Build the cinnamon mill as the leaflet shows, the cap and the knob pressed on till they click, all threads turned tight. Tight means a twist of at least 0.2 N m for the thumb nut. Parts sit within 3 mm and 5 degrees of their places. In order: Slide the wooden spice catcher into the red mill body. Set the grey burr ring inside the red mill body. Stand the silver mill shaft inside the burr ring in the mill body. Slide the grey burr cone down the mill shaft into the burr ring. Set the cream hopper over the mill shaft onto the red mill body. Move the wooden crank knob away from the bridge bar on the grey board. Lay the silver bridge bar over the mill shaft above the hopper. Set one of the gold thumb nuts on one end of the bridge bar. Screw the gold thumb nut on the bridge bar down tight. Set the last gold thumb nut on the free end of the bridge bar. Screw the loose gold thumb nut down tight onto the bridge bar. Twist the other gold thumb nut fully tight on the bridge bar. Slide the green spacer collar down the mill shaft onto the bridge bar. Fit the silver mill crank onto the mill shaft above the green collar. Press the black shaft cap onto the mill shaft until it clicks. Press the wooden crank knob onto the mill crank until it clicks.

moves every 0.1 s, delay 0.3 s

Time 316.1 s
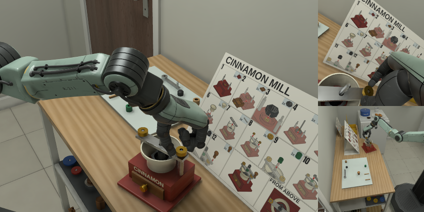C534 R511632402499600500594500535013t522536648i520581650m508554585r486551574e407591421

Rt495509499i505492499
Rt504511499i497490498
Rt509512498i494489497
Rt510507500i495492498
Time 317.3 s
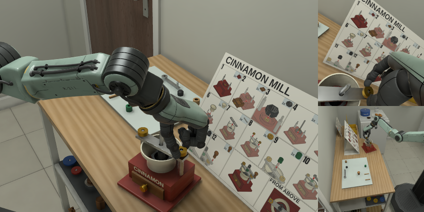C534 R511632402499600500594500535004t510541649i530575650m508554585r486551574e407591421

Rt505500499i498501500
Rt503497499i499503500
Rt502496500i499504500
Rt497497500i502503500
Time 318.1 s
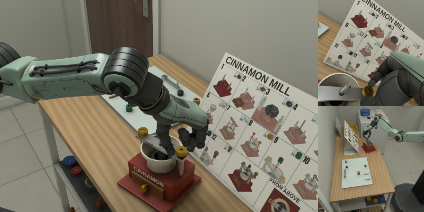C534 R510632402499600500594500535014t522535648i520582650m508554585r486551574e407591421

Rt501510499i500491498
Rt508511499i495489498
Rt509511498i494489497
Rt509506499i495493498
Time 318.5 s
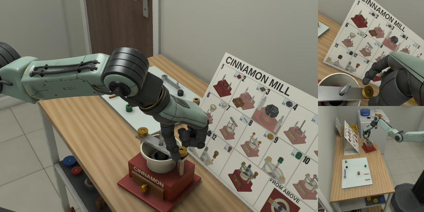C534 R511632402499600500594500535004t502541649i538575650m508554585r486551574e407591421

Rt510506499
Rt511506499i495494497
Rt512506498i494493497
Rt513507497i493493497
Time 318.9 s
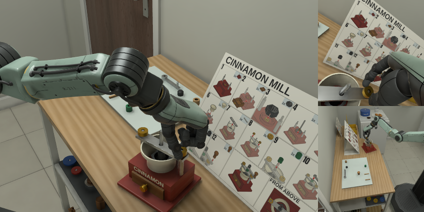C534 R510632402499600500594500535000t505545648i535572650m508554585r486551574e407591421

Rt513508497i492492497
Rt512510497i493491497
Rt511511497
Ri498489497
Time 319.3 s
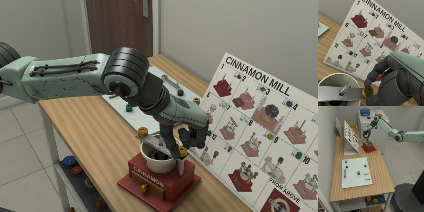C534 R511632402499600500594500535005t511541648i530576650m508554585r486551574e407591421

Rt504499499i498502500
Rt502496499i499504500
Rt499496500
Rt493498500i506502500
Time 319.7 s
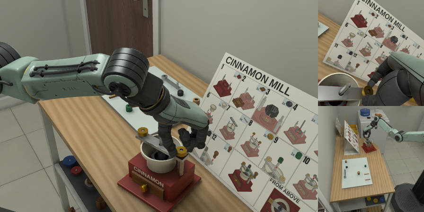C534 R511632401500600500594500535009t520538649i521579650m508554585r486551574e407591421

Rt485502500i513498500
Rt483507500i516493500
Rt488509500i512491500
Rt497510500i503491499
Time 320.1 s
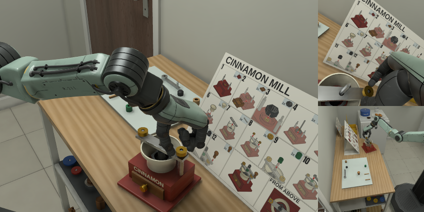C534 R510632402499600500594500535015t519534648i522583650m508554585r486551574e407591421

Rt505511499i496490498
Rt509511498i494489497
Rt510507499i495492498
Rt510506499
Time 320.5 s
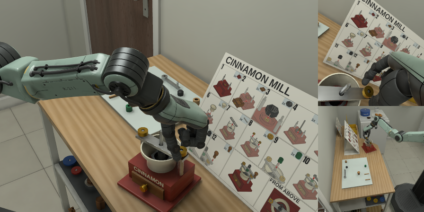C534 R511632402499600500594500535001t503543649i538573650m508554585r486551574e407591421

Rt510506499i494493497
Rt511506498i493493497
R499500500499500500500t513507498i493493497
Rt513508497i493492497
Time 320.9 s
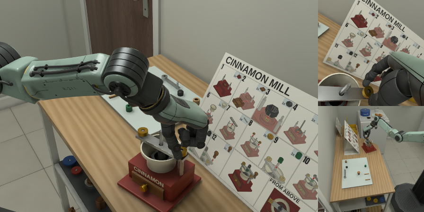C534 R511632402499600500594500535000t506544648i535573650m508554585r486551574e407591421

Rt513510496i494490496
Rt511511496i495489496
Ri497488497
Rt503499500i498500500
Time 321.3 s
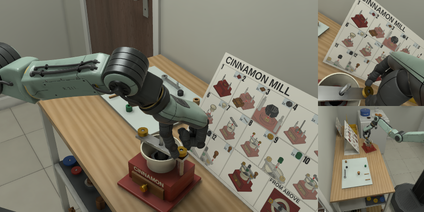C534 R511632402500600500594501535007t513540649i527578651m508554585r486551574e407591421

Rt501496500i499503500
Rt501495500i500504500
Rt496497500i504502500
Rt488500500i510499500
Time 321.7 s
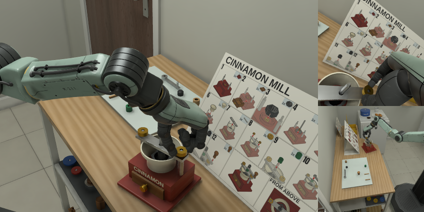C534 R511632401500600500594501535009t521538648i520580650m508554584r486551574e407591421

Rt483506500i515495500
Rt484509500i514492500
Rt493509499i507492499
Rt503510499i499490498
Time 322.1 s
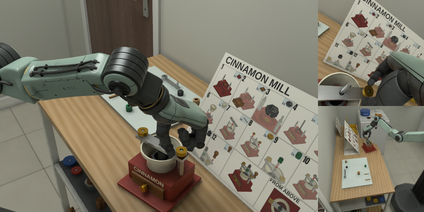C534 R510632402499600500594501535014t516534649i525582650m508554585r486551574e407591421

Rt509511498i494489497
Rt510507500
Ri495493498
Rt510506499i495493498
